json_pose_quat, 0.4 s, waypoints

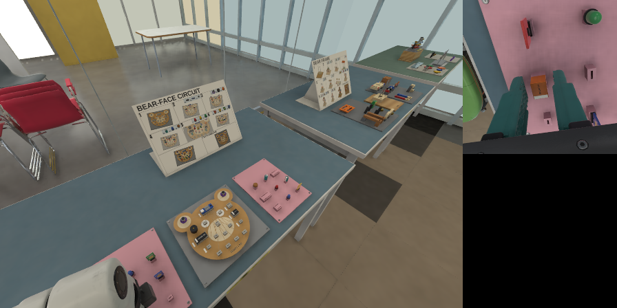R 676 258 33, 0 0 -100, 100 0 0, 30. Base. Camera 507 143 584, 57 -47 -67, -63 -78 0
{"arm": {"position": [0.676, 0.258, 0.033], "rotation": [0.001, -0.706, -0.708, 0.001], "gripper": 0.030}, "base": [0.000, 0.000, 0.000]}

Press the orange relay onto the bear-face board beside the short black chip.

{"arm": {"position": [0.676, 0.257, 0.033], "rotation": [0.000, -0.706, -0.708, 0.001], "gripper": 0.000}}
